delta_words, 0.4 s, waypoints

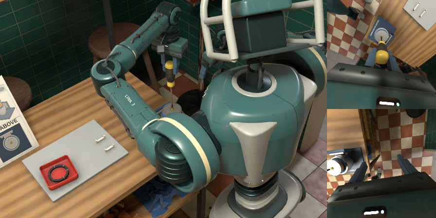R 131 982 1240, -20 96 19, 70 1 72, 86. L -18 856 1096, -1 100 -2, -87 0 50, 29. Base. Camera 1172, -3 69 72, 100 5 0

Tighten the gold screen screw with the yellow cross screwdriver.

R right 0 L left 2 away 1 tipnear 1 ccw 51 close 29 B500500500
